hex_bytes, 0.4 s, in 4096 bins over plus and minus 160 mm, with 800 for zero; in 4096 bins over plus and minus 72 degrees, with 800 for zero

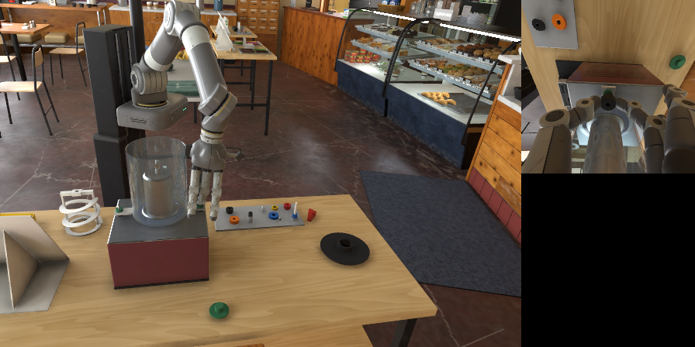R -141 574 935, -17 98 -5, 20 -2 -98, 21, tips 0 -23 175, 30 99 175, 0 21 178, -30 102 174. Base. Camera 787, 3 47 88, 100 -6 0

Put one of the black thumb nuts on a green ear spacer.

8027F9825800800800F3380079D81D80080080080087D82A8007C1838800800800
